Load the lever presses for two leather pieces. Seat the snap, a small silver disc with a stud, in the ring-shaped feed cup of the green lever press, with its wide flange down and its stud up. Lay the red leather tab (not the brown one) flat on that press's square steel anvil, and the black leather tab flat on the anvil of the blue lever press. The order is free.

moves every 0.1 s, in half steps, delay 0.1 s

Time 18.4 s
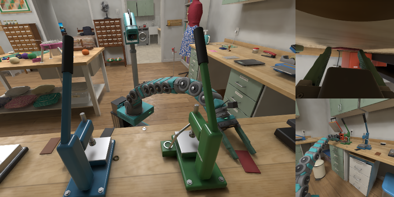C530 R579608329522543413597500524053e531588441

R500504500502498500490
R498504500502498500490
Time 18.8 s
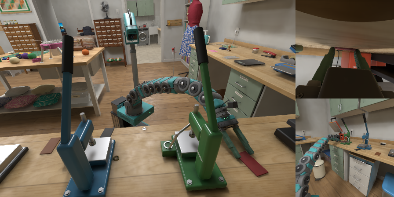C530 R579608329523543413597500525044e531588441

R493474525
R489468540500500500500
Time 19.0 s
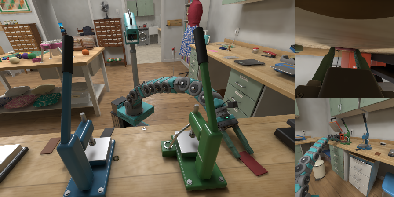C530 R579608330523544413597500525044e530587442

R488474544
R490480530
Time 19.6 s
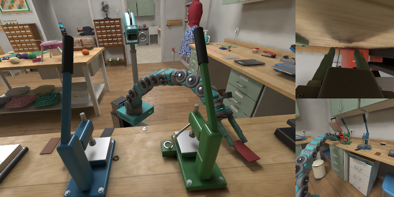C530 R577603337522544413597500525044e526578448

hold
hold
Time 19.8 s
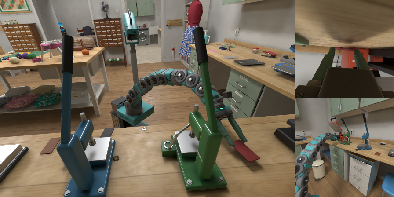C530 R577603338522544413597500525044e526578448

R484486516500502500500
R468474534
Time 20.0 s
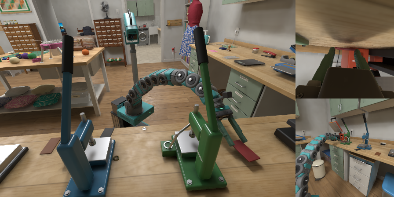C530 R576602339522543413597500524044e524576450

R453464553502498502500
R440464562506496501500
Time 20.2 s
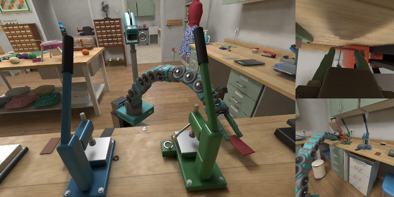C530 R571598344522543412597500525044e518569455

R427466570506500499500
R416474570504506499500
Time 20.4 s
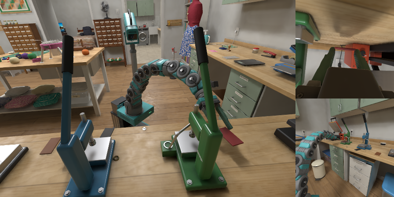C530 R566595350523543413597500526044e514565458

R410482566504514501500
R407488561504518501500
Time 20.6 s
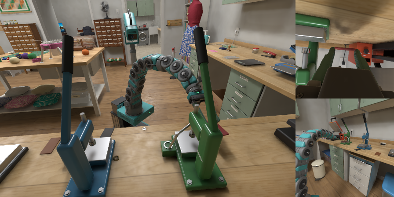C530 R556593358521543412597500523044e506559466

R410496552502520502500
R416498539502520500500
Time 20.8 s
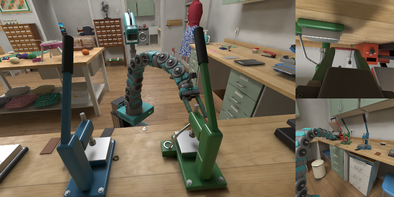C530 R546591364515543411599500516044e501554474

R435504515502516500500
R454510490502512502500
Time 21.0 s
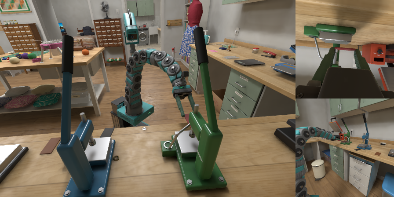C530 R537591368508543410600500509044e498552481

R475516461
R490514443500502500500
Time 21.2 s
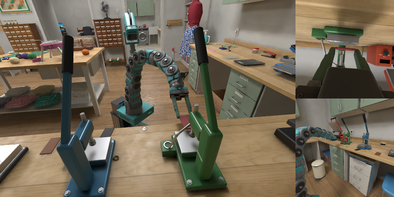C530 R534594364505544411600501506044e498553477

R498510440
R503502445
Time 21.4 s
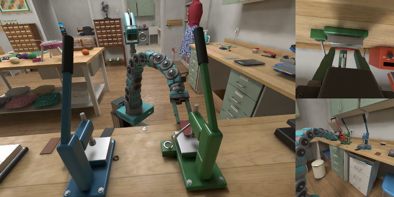C530 R534595357505545411600500505044e499555471

R502502453
R501500464
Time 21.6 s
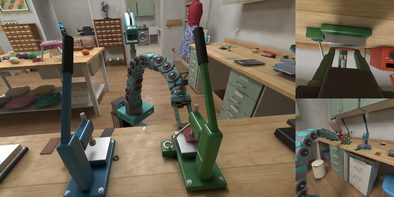C530 R534596351505545411600500505044e499557466

R500500472
R501504480
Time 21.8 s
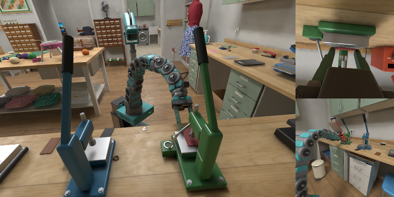C530 R534596348505544411600500506044e499558464

R500506486
R499504492
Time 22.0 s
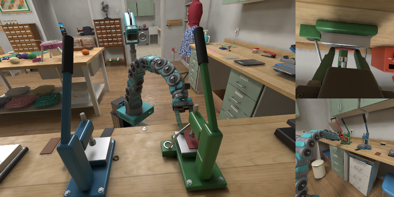C530 R535597346505544410600500506044e500559462

R498502498
hold
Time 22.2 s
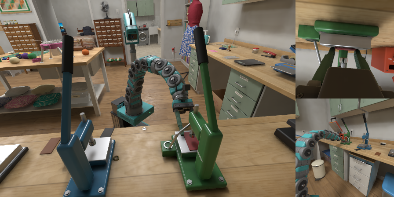C530 R535597346505544410600500506044e500559461

hold
R498500500500500500512
hold
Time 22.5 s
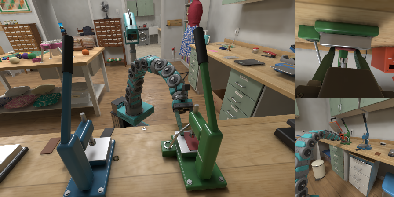C530 R535597346505544410600500506044e500559461

hold
hold
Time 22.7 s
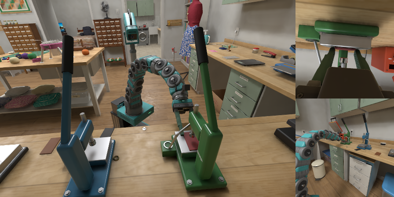C530 R535597346505543410600500506044e500559461

hold
hold
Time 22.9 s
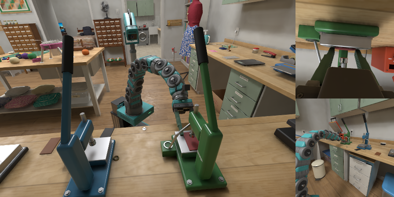C530 R534597346505543410600500506055e500559461

R498498502
R498486514502502500500
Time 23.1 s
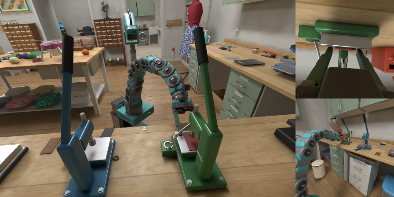C530 R534597346505543410600500506056e500559461

R496472531501502496500
R489464552502506486500
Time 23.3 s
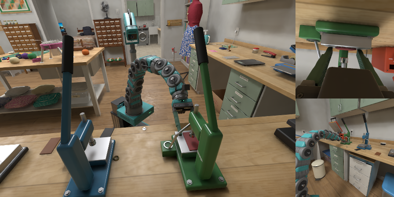C530 R534596348505544410600500505056e499557464

R480470565507512473476
R472478562510520456500
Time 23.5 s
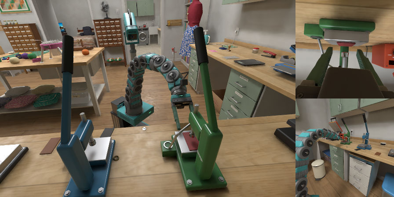C530 R533593352505544410600495503056e498556467

R464488551513528444500
R461498537516532439500
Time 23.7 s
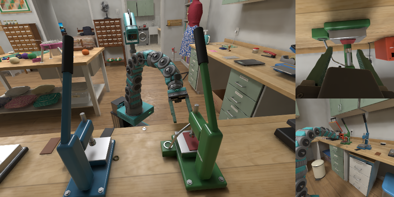C530 R530590359506546411598479496056e494552473

R460496532518534435500
R459500526518536435500
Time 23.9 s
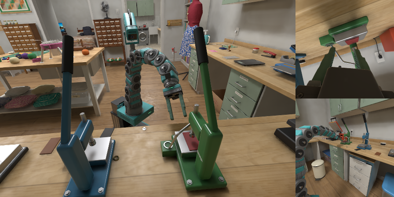C530 R525590364507551414586453479035e487549478

R456502522518538437500
R456502518518538439500
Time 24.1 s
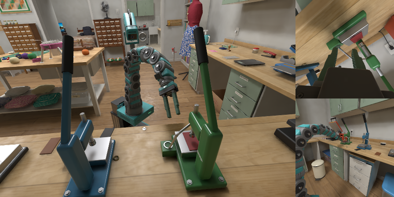C530 R521591367508554416568436465032e483547479

R456500518518540439500
R458502518518542441500
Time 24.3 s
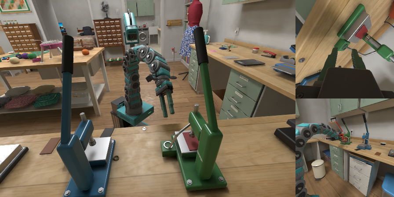C530 R517591368509557418551427455032e481547479

R458502516519542443500
R455504514521544443500
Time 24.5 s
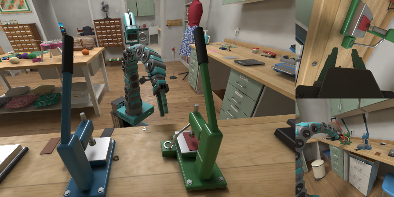C530 R511591371510561422519422441032e475545480

R456506516521546445500
R458506516519546447500
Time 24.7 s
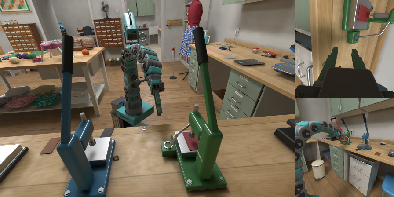C530 R508592372511564424498424435032e473545480

R457508514519548447500
R457510514521550447500
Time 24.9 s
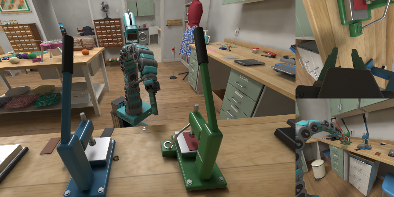C530 R503592374511568427471432433032e470544481

R459510513521550449500
R463512509520552451500
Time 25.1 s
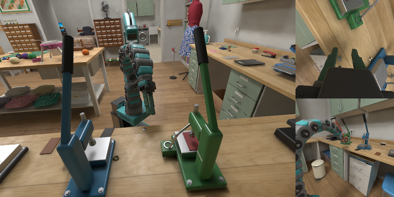C530 R497594375512572431439451437032e466543481

R466518502518554451500
R475524495518554453500
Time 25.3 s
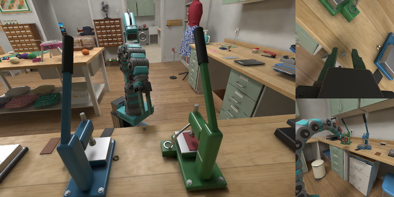C530 R493595376513574434420468449032e465543480

R482530486516552455500
R493536479510538468500
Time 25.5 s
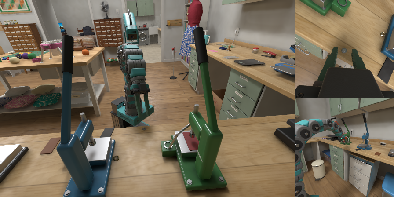C530 R491597375513576436410482461032e465544479

R499532478504522481500
R500518488501510492500
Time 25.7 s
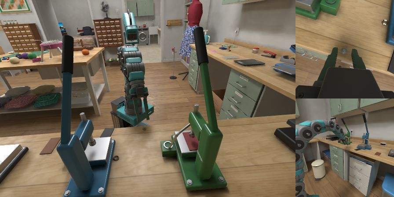C530 R490603372513577438403498477032e466546474

hold
hold
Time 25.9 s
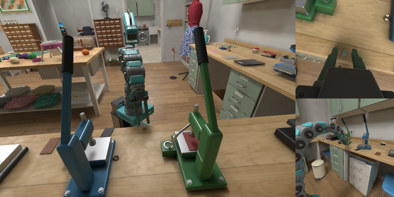C530 R490604371513577438402500480032e466546474

R500496500500500500500
R500498500
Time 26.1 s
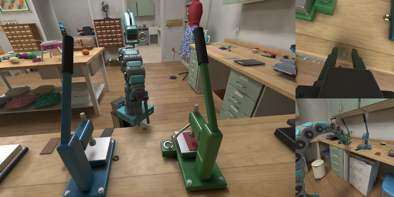C530 R490604371513577438402500480032e466546474

R502504498
R503512494
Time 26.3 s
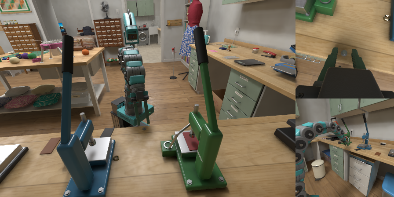C530 R491604371513577438402500480032e466546473

R505516491
R503516496
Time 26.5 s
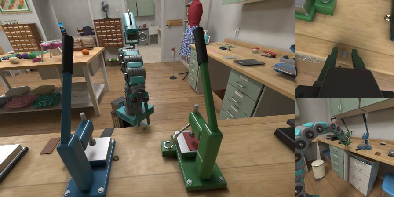C530 R491606370513577438402500480032e467547472

R500516500
R498512500
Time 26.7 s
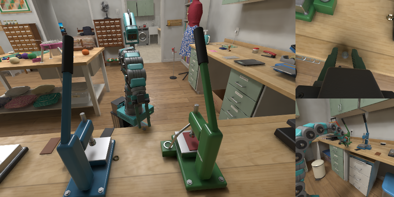C530 R492607369513577438402500480032e467547472

R498506500
hold
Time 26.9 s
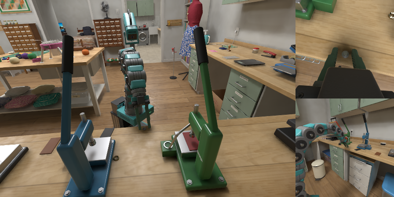C530 R491609369513577437402500480032e467548472

R500502500500500500468
hold
hold
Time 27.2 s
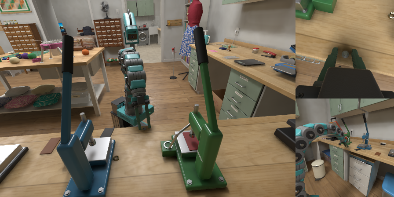C530 R491609369513577437402500480032e466548472

hold
hold
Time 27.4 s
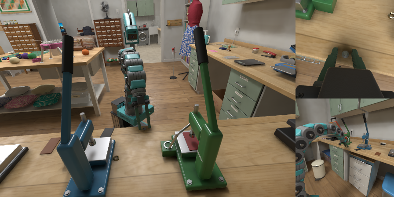C530 R491609369513577437402500480026e466548472

hold
hold
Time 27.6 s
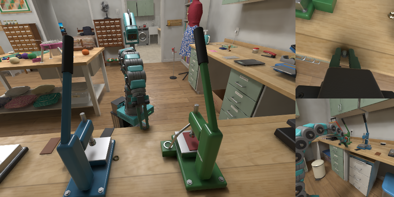C530 R491609369513577437402500480017e466548472

hold
R500496500
R498482502
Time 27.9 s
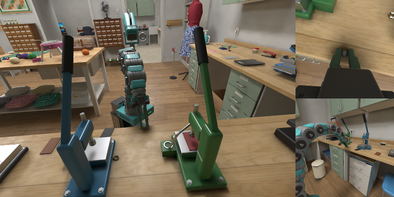C530 R491609369513577437402500480016e466548472

R499468506
R498462512
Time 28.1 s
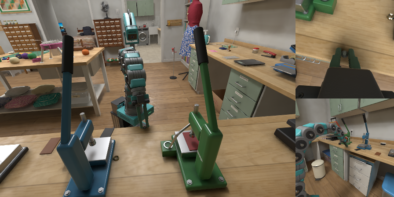C530 R491607370513577437402500480016e466547472

R497472510
R497486504
